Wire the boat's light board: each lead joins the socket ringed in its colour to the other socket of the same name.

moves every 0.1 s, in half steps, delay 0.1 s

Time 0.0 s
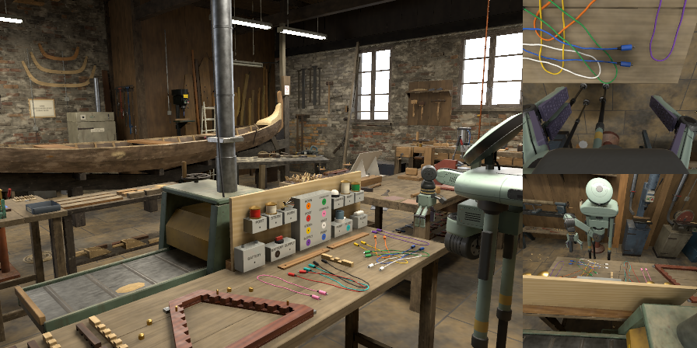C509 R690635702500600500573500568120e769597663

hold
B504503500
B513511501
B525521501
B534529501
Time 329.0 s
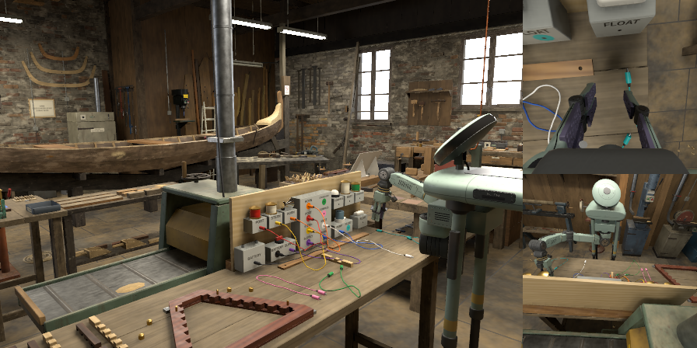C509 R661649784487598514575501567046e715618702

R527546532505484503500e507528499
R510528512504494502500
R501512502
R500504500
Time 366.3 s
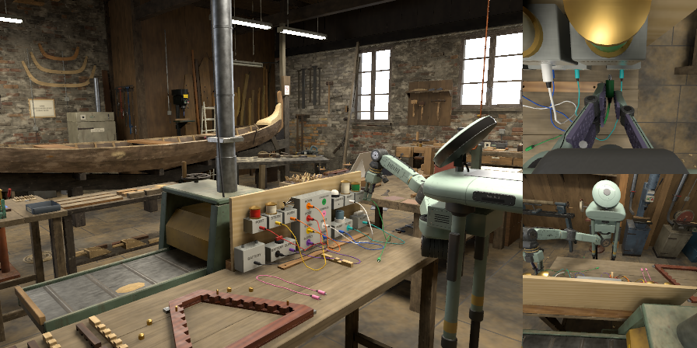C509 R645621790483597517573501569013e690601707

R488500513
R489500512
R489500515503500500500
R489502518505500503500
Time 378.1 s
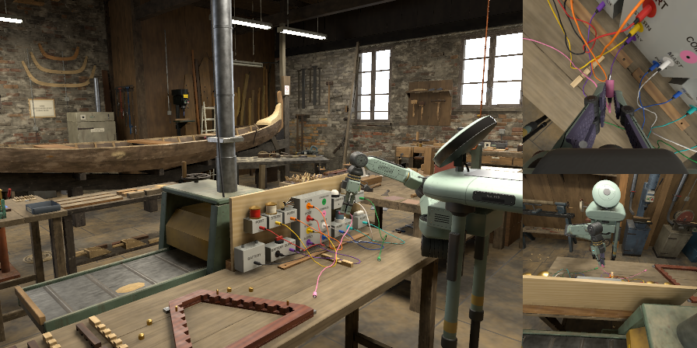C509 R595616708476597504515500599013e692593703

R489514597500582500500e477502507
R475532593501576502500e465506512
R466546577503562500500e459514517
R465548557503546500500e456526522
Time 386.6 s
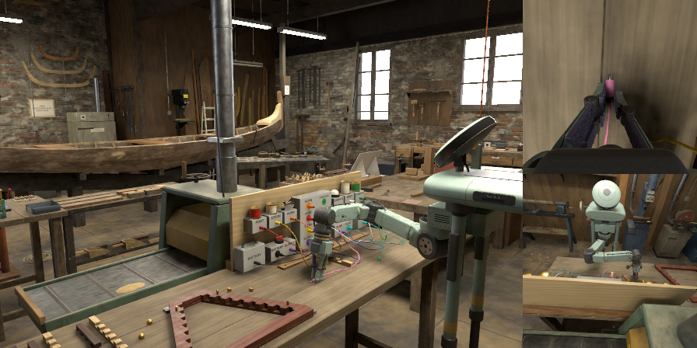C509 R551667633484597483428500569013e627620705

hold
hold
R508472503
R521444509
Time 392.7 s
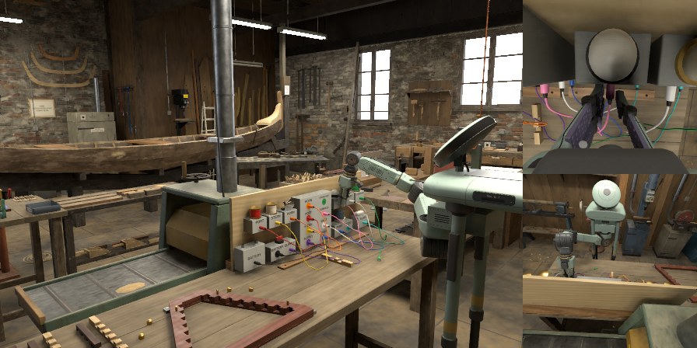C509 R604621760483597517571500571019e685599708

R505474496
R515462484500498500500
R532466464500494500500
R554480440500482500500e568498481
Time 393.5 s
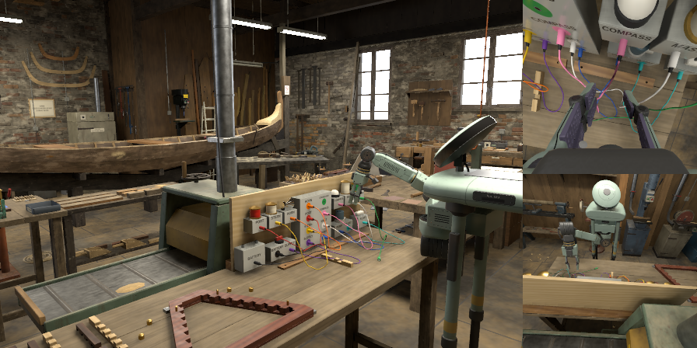C509 R621616739479597513547499588045e709602700

R547554386499420498500e579528460
R527558400499420498500e555526471
R515560410496418498500e537524481
R507560420496418498500e520536499
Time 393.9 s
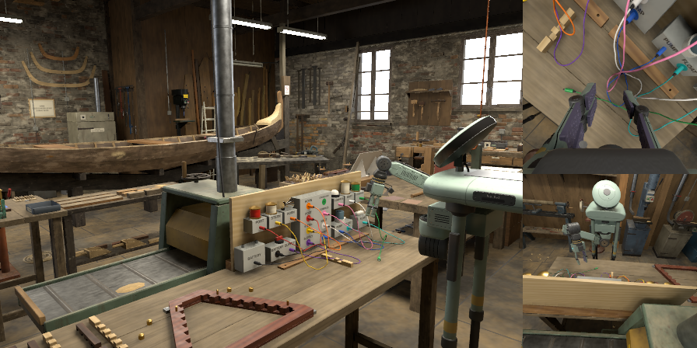C509 R629627717476597500491498600045e722608694

R506558424497420500500e514528498
R506558424497420500500e508532503
R507556425499422498500e504526505
R506558431499422498500e497522508
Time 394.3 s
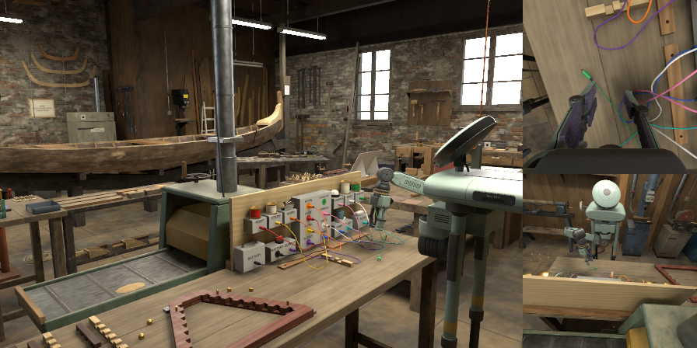C509 R631639701481597486438499578045e724614694

R504558444499424498500e495524512
R503556461498434501500e492518509
R502556477498448501500e495514507
R502546490500466500500e495516507
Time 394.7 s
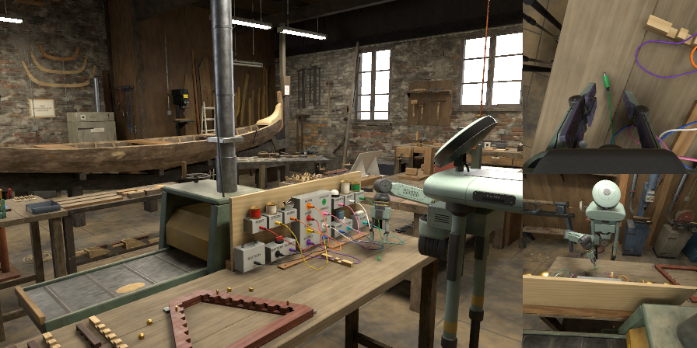C509 R632650690490597479409500542045e724617696

R500532497500482500500e497514505
R500516500e501510502
R501506502
hold
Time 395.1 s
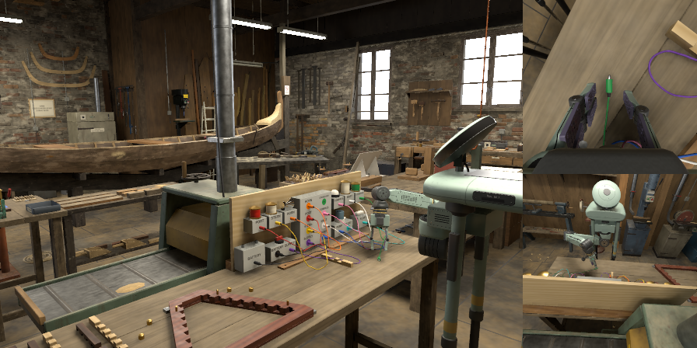C509 R632657689494597477404500526045e723620697

hold
hold
hold
R500514500500500500485
R502530499
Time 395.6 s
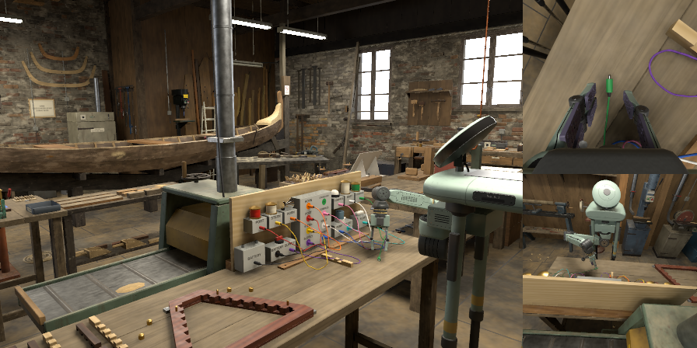C509 R632658689494597478404500527045e723621697

R503540500500502500500
R503542500
R500530500
R500518500
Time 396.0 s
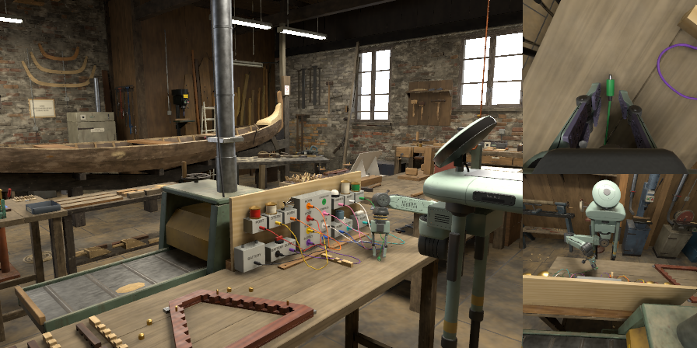C509 R632666689493597477404500527030e724626697

R500508500e503494497
Re503492497
R500502500500500500478
hold
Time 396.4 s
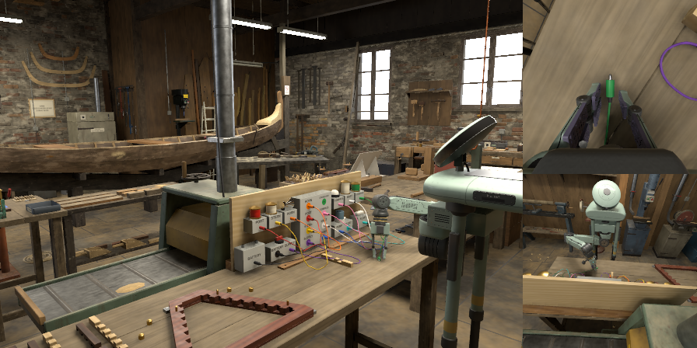C509 R632667689493597478404500527030e725625696

hold
hold
hold
R500500500500500500500
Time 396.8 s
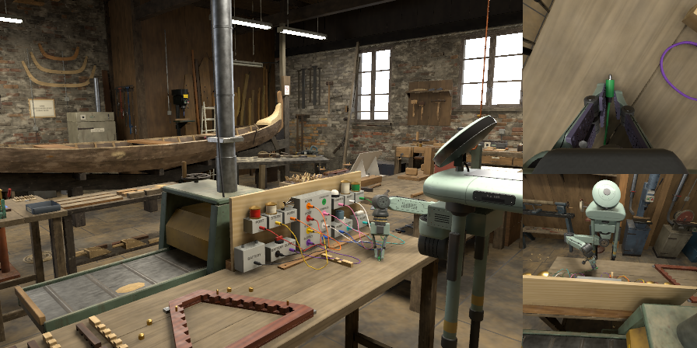C509 R632667689494597478404500528013e725625696

hold
hold
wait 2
R500482500
R500458500
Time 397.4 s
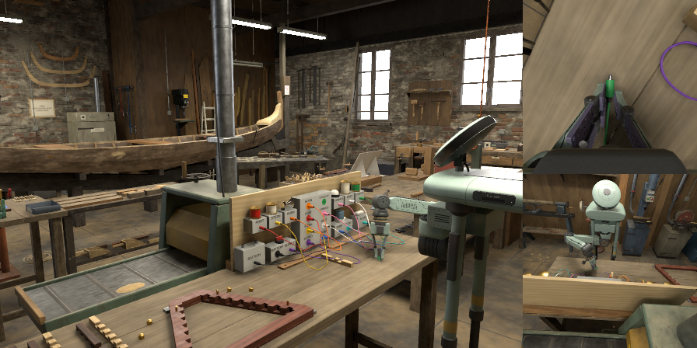C509 R632666689493597478404500528013e725625696

R500424500
R500398500e489444499
R500384500e488418489
R500380500e490400477
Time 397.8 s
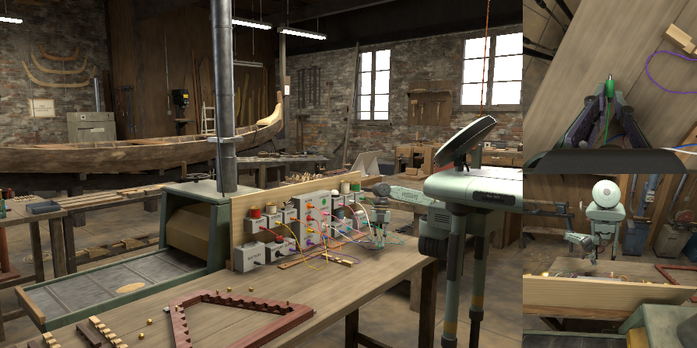C509 R632650689493597478404500528013e723618696

R495382504499504498500e485408479
R487388509500508500500e475430490
R474414522500524500500e469456503
R462444533500542500500e472462501
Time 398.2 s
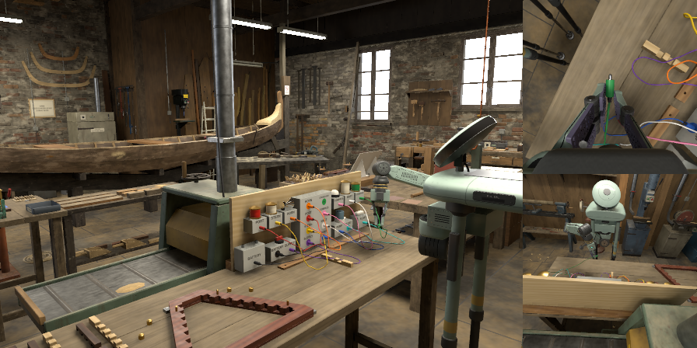C509 R631626691492597479405500532013e720600693

R450466543498560501500e473468502
R445480550500572500500e469488513
R442486552500578500500e468496517
R441488554501582502500e466492516
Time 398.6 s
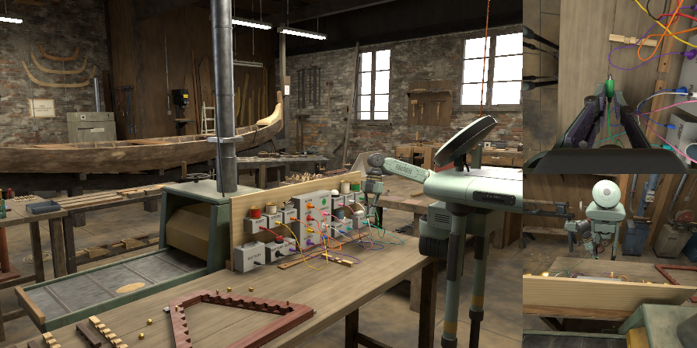C509 R619619702483597484435501576013e711594695

R441484554501580502500e463492516
R442484552501580502500e456498522
R441486554501582502500e452494521
R441486554501582502500e448492519
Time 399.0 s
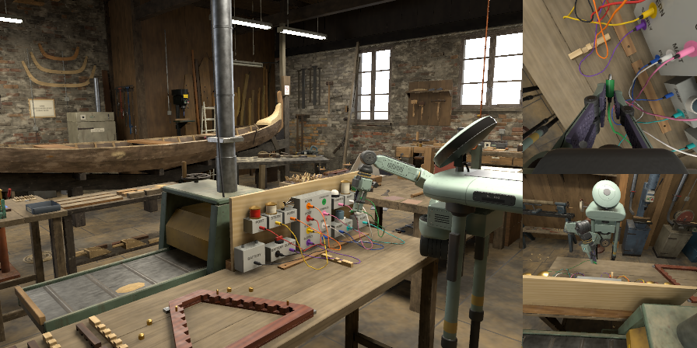C509 R608616711477597495480501598013e704593698

R444486554503580500500e442498521
R444486554503580500500e436492518
R448490550501578502500e436492515
R451490545501576502500e438486508
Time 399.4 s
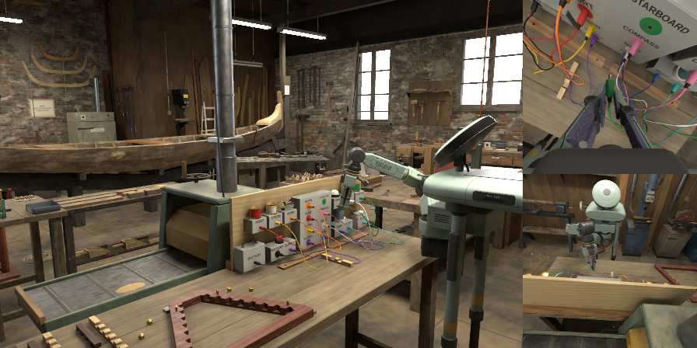C509 R594612724479597510544500590013e688591703

R459494541503562500500e441496508
R466496534503544500500e450502509
R477500525501526502500
R487500516500512500500
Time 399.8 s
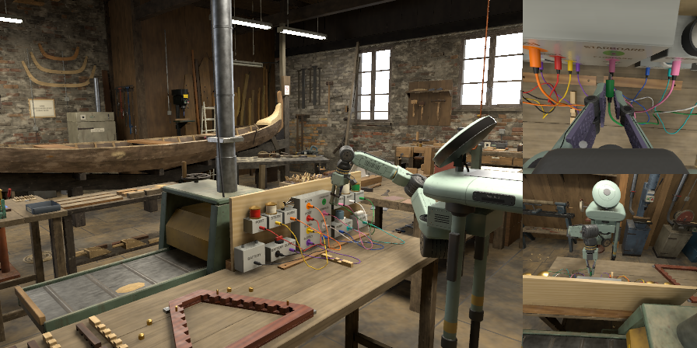C509 R587611731483597517571500570013e679590705

R495500507
hold
hold
R500500500
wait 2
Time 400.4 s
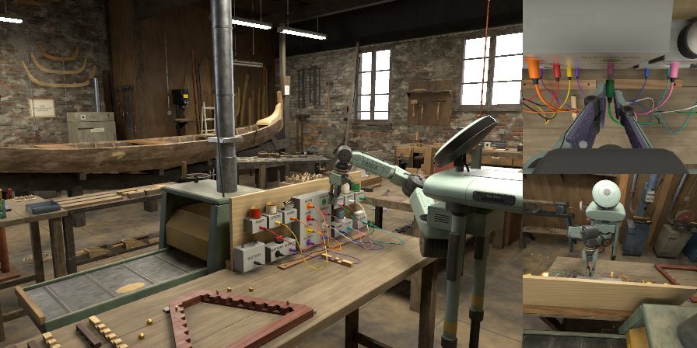C509 R586612732484597517573500568013e677590705

R498500504
R494502508500498500500
R490502513500496500500
R487502516
R487500516501498502500
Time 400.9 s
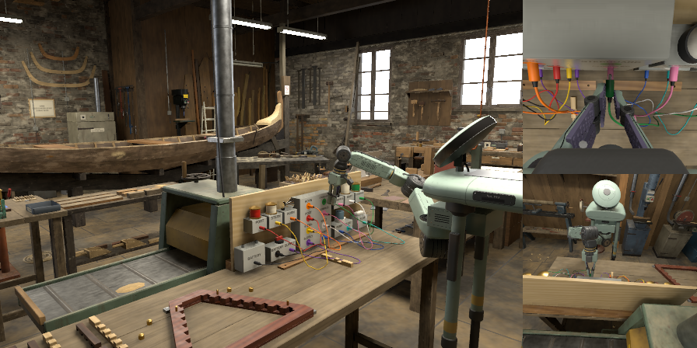C509 R585612734484597517572500569013e675591705

R488500513
R489500512
R488502513
R487502516503500503500
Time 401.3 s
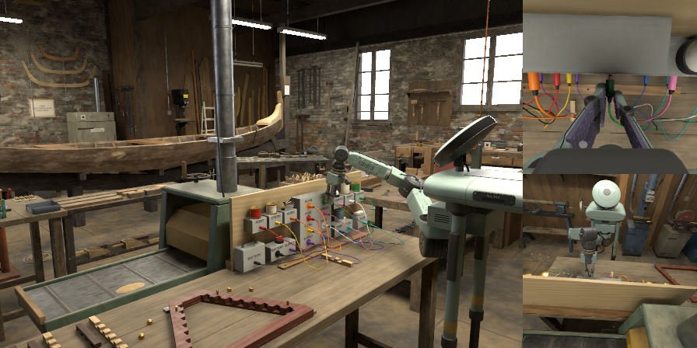C509 R583612736483597517571500570013e672591706

R486504520507500505500
R486504523508500506500
R484506522
hold
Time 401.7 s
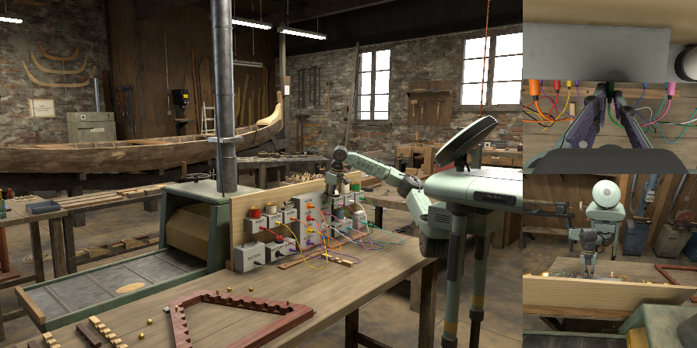C509 R581612738482597519571500571013e671592706

hold
R497504508501502502500e503494497
R500502503499502498500e502492496
R501502502499502498500
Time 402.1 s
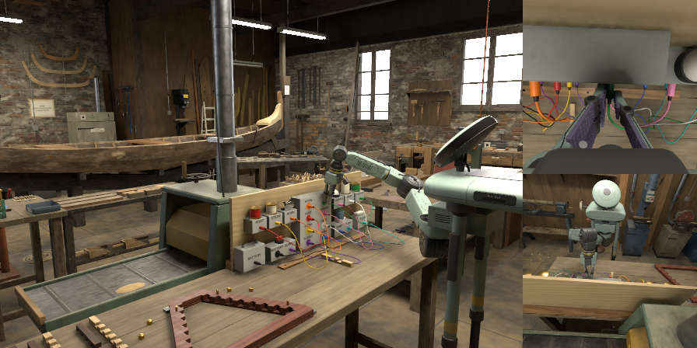C509 R581612738482597518571500571012e670591706

hold
hold
R501502502500500500510
R501502502500500500507
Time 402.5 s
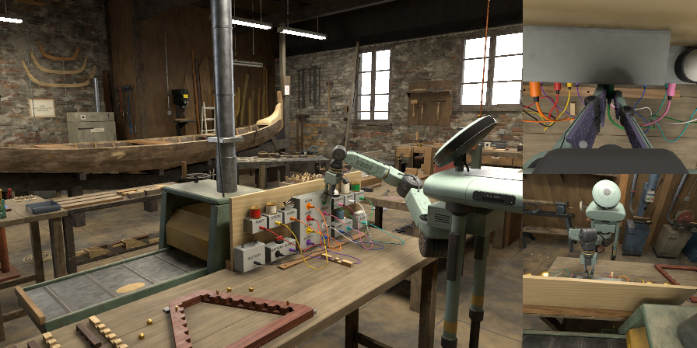C509 R581612738483597517571500571013e670591706

hold
hold
R500492497500500500526
R502476496
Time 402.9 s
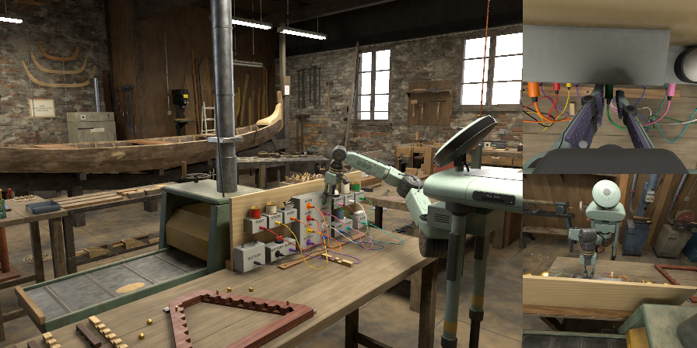C509 R581612738483597517571500570020e671591706

R512466487
R529466470
R551472448e552482487
R569484427e578488483
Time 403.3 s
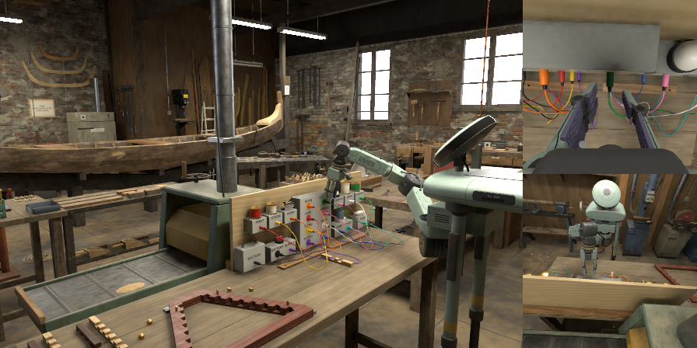C509 R585605734483597518571500571045e672589705

R589492407e595496481
R604492391e605500475
R603490393e597500472
R581490414e570502474
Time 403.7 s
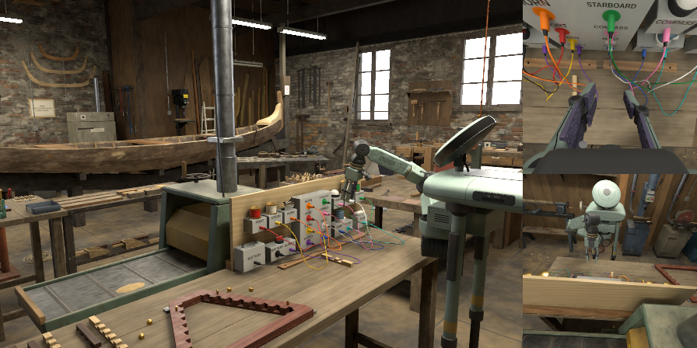C509 R605603714482597519571499571046e692587700

R552496444
R525500473
hold
hold
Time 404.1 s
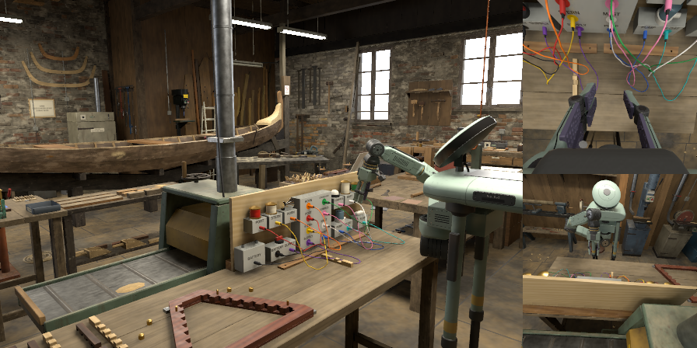C509 R614602704482597518571500571046e703588696

hold
hold
hold
hold
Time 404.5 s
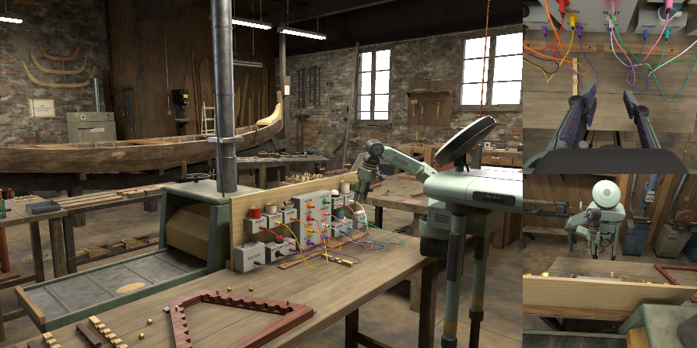C509 R614602704483597517571500571046e703588696

hold
hold
hold
hold
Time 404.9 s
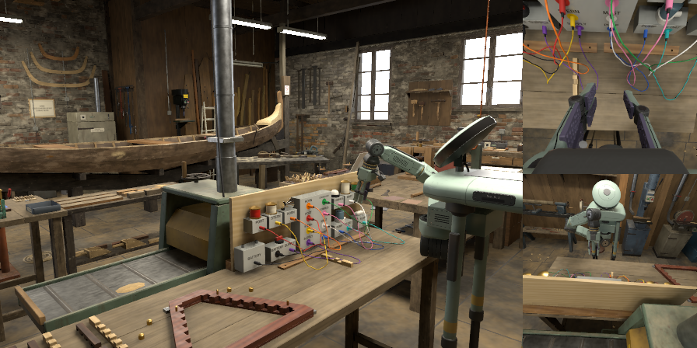C509 R614602704483597517571500571046e703588696

hold
hold
hold
hold
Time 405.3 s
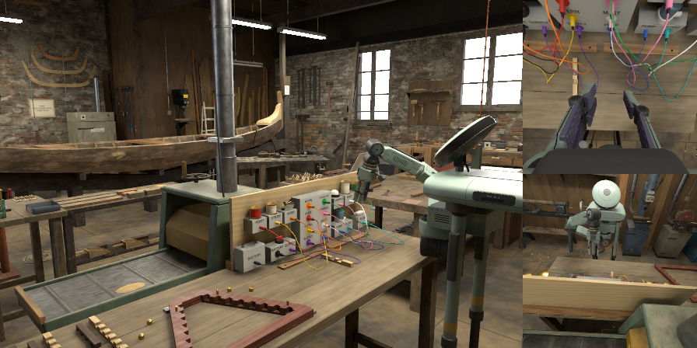C509 R614602704483597517571500571046e703588696

done
